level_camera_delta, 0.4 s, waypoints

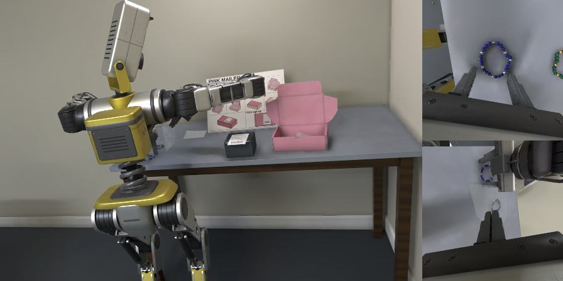R -263 432 1464, -68 71 16, -69 -70 17, 1. L -386 554 1419, 0 100 0, 41 0 91, 59. Base. Camera 571, -6 35 94, 98 17 0

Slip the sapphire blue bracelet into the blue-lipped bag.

R500500500500500500499 L500505500500500500448 B500500500
